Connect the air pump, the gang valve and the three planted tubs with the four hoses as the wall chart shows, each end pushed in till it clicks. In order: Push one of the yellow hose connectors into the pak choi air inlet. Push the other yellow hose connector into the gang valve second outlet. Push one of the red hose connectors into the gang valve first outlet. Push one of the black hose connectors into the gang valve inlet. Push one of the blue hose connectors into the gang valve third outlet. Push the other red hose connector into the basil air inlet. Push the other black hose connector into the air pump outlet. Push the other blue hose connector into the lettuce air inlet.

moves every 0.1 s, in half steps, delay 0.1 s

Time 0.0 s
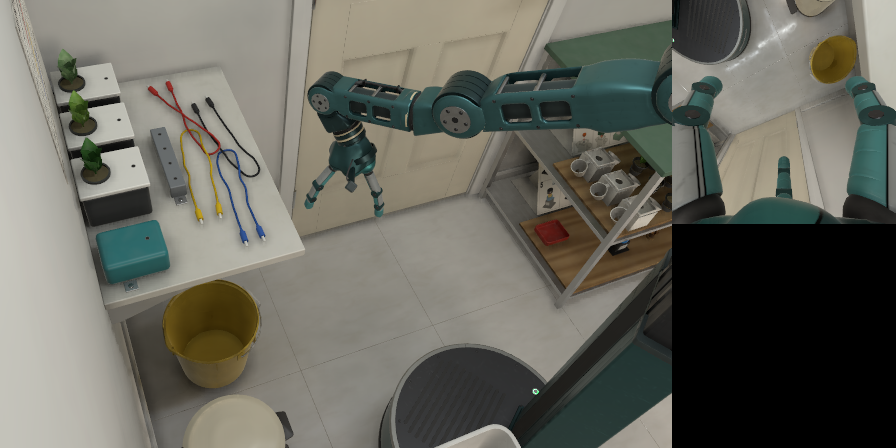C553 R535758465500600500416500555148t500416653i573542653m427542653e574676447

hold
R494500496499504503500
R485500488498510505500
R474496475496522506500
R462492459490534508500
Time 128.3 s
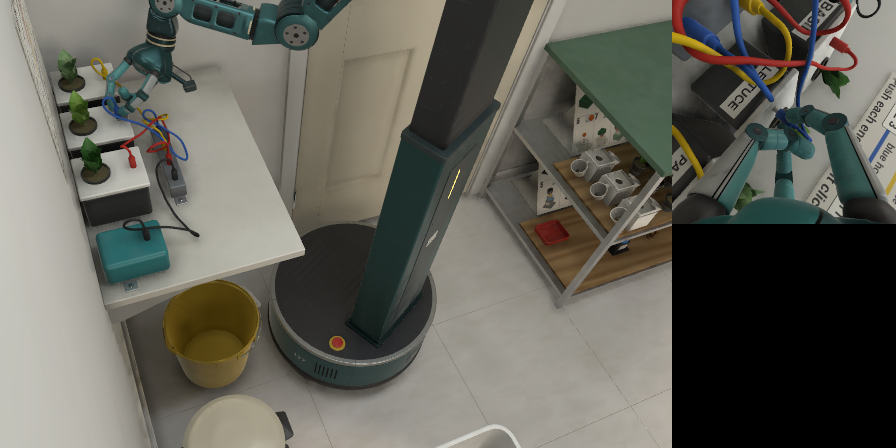C553 R416738493455546423476411461018t500526615i510506650m488507651e503700527

R499514498
R500514500
R502514499
R502516499
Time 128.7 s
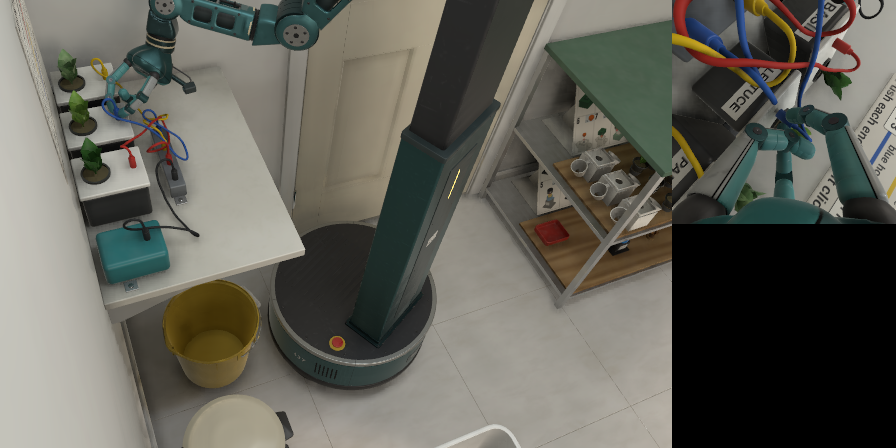C553 R416739493455546423476411460018t500526615i510506650m488507651e503700527

R499518498
R499520498
R499518498
hold
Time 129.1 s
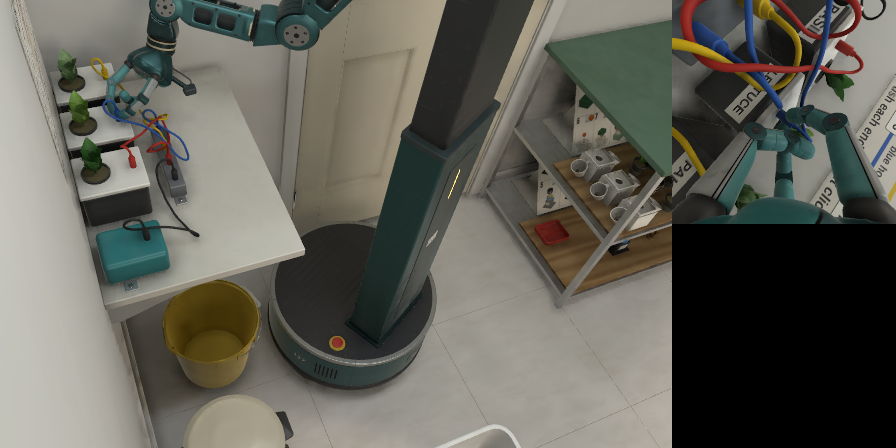C553 R416740493455546423477411461018t500526615i510506650m488507651e504700527

hold
hold
R499504498
R500494500
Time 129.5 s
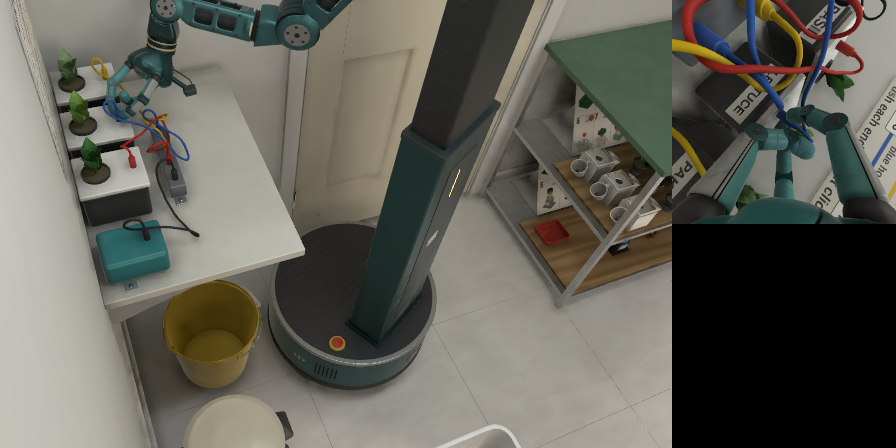C553 R416741493455546423477411461018t500526615i511506650m489507651e504700527

R499494498
hold
hold
Ri501500498m500500498
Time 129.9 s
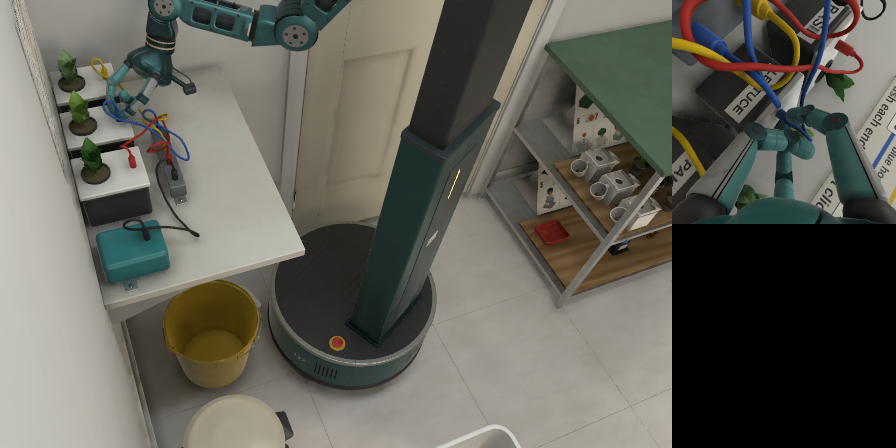C553 R416740493456547424475412460018t500526615i510506650m489507651e504700527

Ri509505498m491505498
Rt500500498
Ri509505498m491505498
Ri507504502m494503502
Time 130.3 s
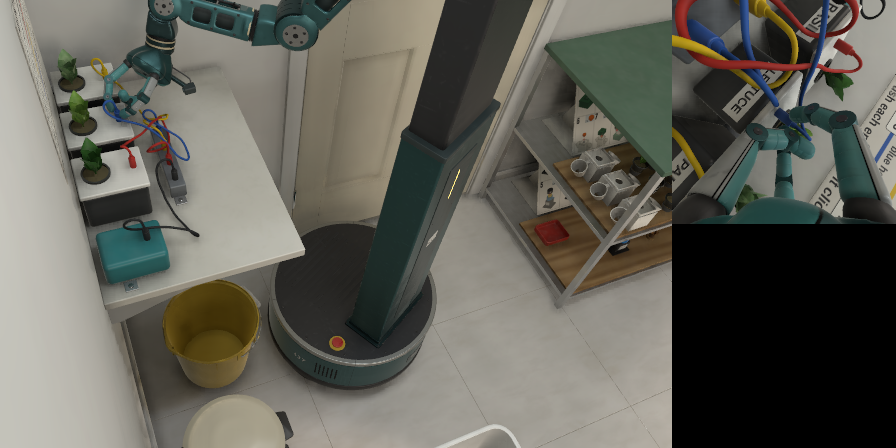C553 R416740492455547424476412460026t500526615i516509648m483510649e503700527

Ri502501504m499501503
Ri498499504m502499504
Rt500500501i497498503
Rt500500502
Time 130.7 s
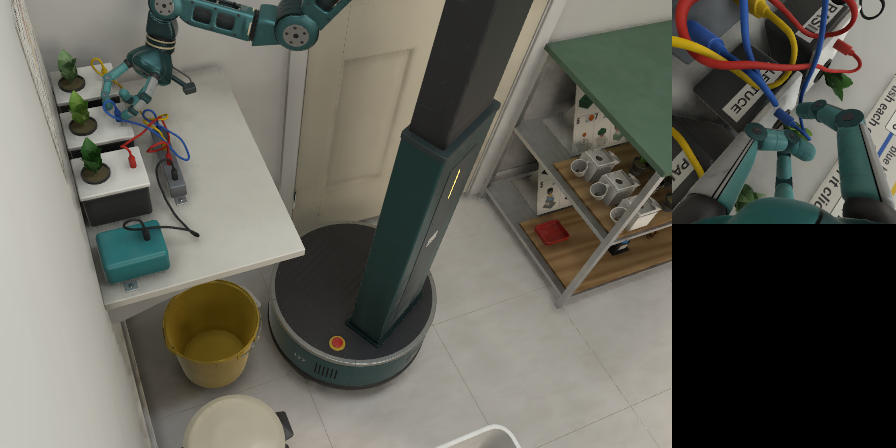C553 R416740493455547424476412460034t500526613i521512651m479512651e504700527

hold
hold
R505498507
R510494516
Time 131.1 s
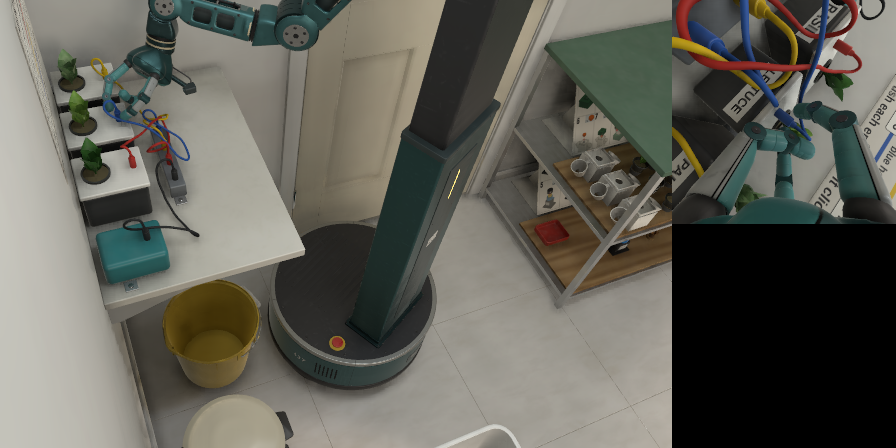C553 R416740493455547424476412460031t500526615i519511652m481511652e504700527

R517488528
R522478539
R525466544
R524454542499500504500
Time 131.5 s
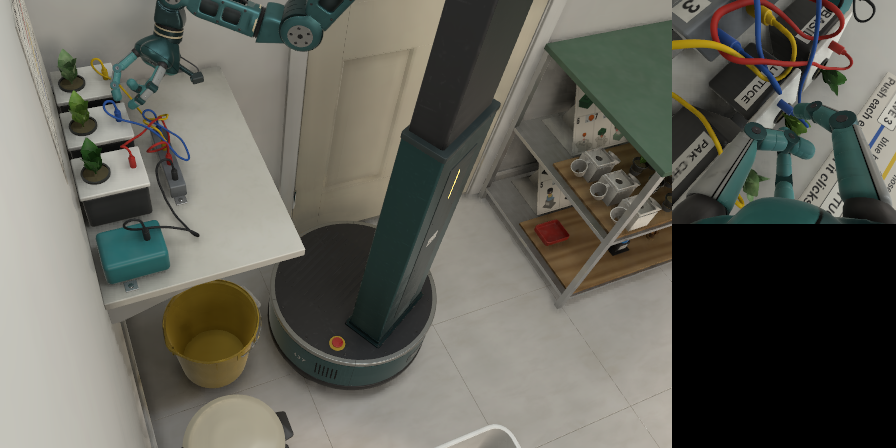C553 R420736500455547424475412460030t500526615i519511652m481511652e506702529

R527442528502500512500
R533432514502500518500
R550434497504500522500
R573444484504500522500
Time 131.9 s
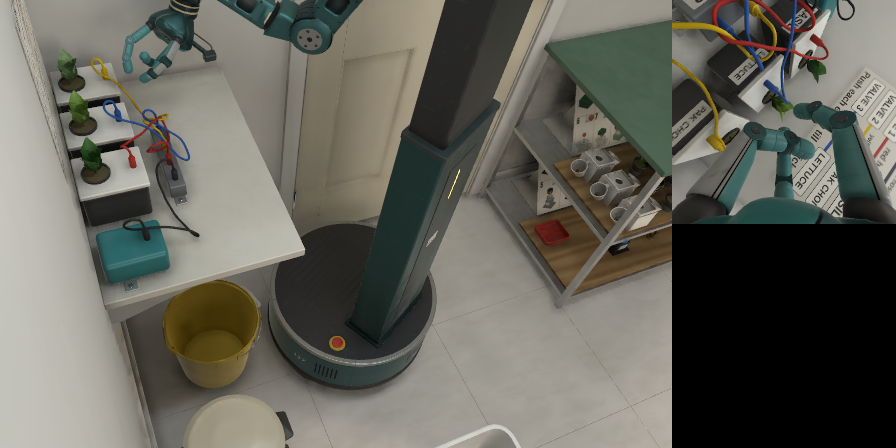C553 R427722505450543425484410459031t500526615i519511652m481511652e512705531

R593470475501498515500
R607496472
R609522473497498497500
R604540475495498487500
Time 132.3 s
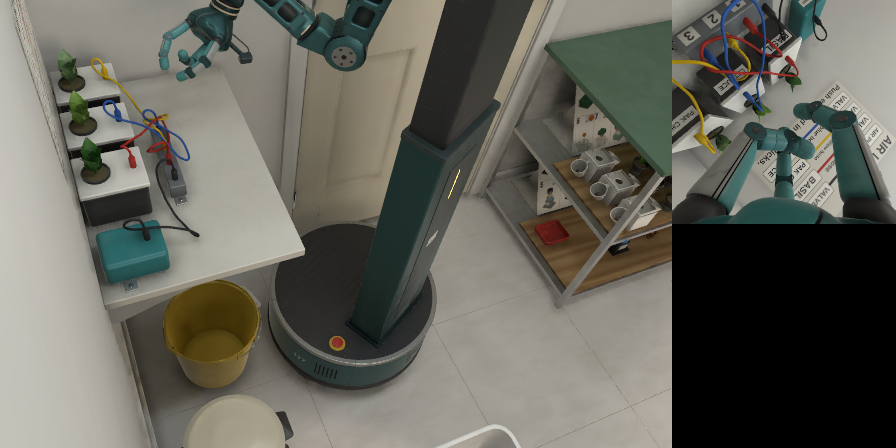C553 R448718500447540425492410457031t500526615i519511652m481511652e530711528

R590550478495498481500
R573554484496498478500
R550544491498498482500
R530530495497500486500
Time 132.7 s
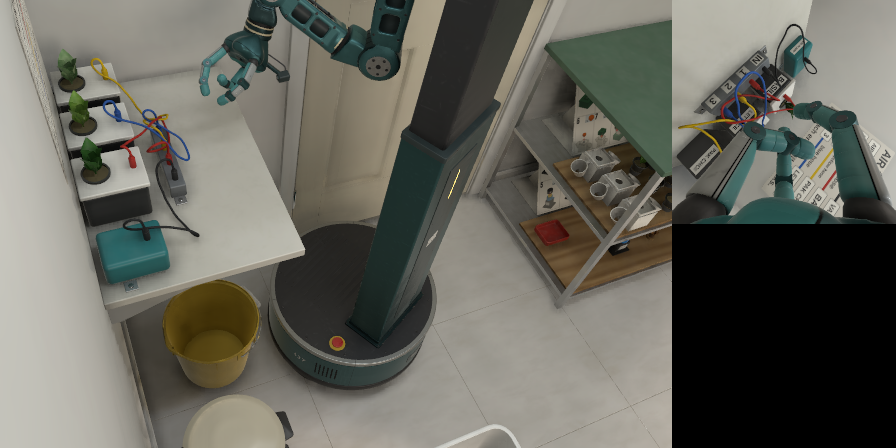C553 R466728496453545424480411460031t500526615i519511652m481511652e549713525

R514516497
hold
hold
hold
Rt500465533i499499500m501499500
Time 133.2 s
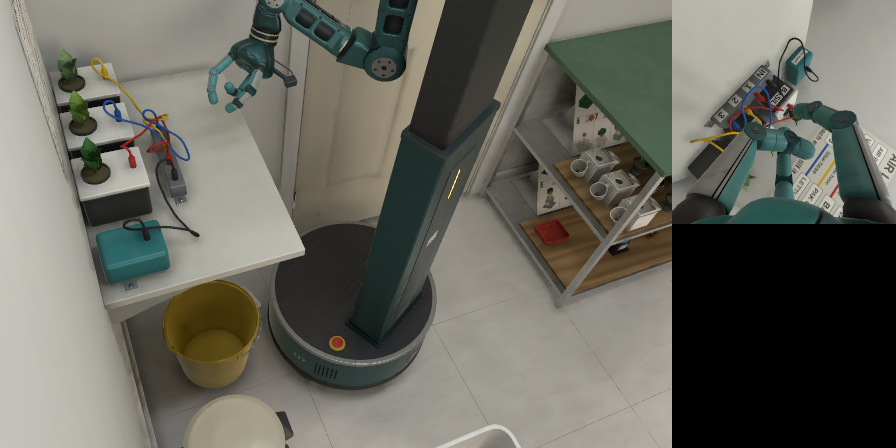C553 R469731496455546424476411461031t500526615i519511652m481511652e552713525

Rt500455535i504502500m497502500
Rt500451528i509505500m492505500
Rt500470509i513508500m487508500
Rt500475503i515509500m484509500
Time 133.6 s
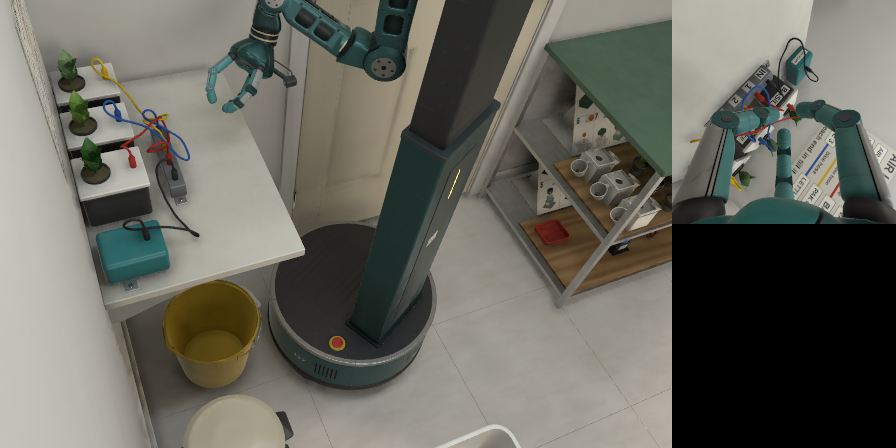C553 R469731496455546423476411461034t500479651i524514652m476514652e552713525

Rt500477501i516509500m484509500
Rt500477501i517510500m484509500
Rt500479500i517510500m484509500
Rt500481500i517510500m483510500
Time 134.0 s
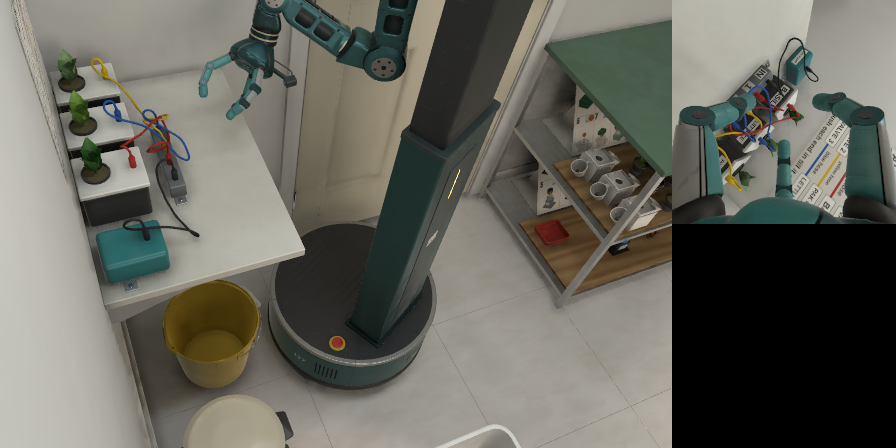C553 R469731496455546424476411461082t500451653i543525653m458524653e552713525

Rt500484500i516509500m483510500
Rt500483500i515509500m484509500
Rt500484500i516509500m485508500
Rt500486500i509505500m487507499
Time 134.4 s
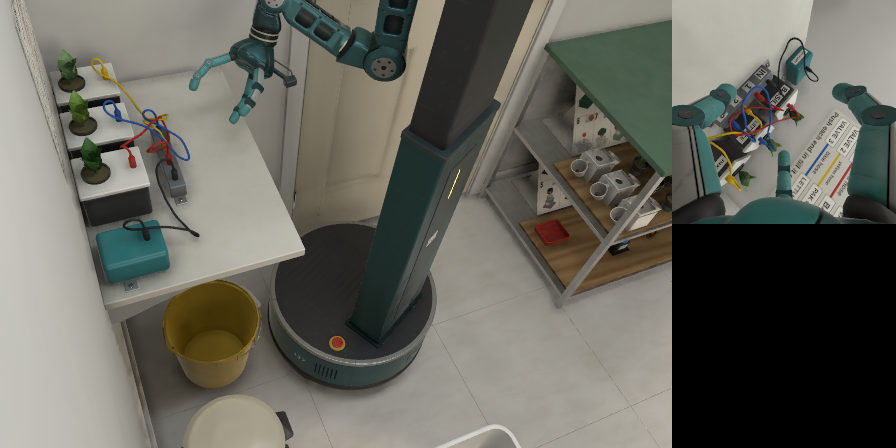C553 R469731496455546424476411461128t500428653i563536653m437536653e552713525

Ri508504499
Rt500496500
Rt500498500
Rt500497499
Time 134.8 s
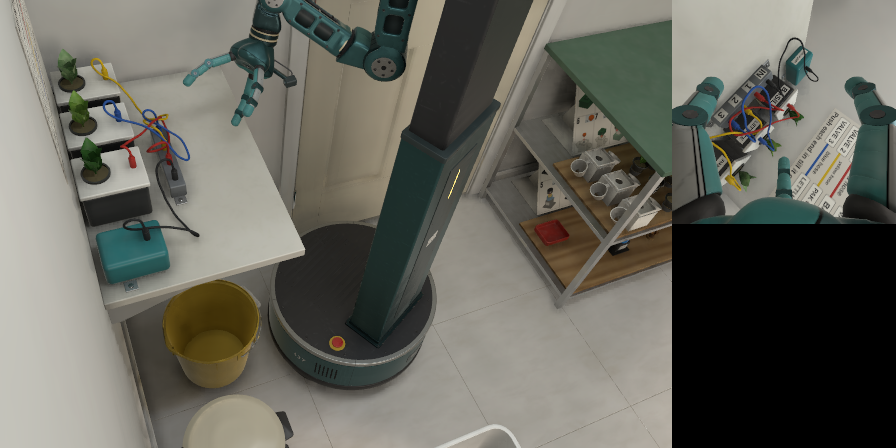C553 R469731496455546424476411461148t500417653i572542652m427542652e552713525

Rt500499499
hold
Rt500501500
hold
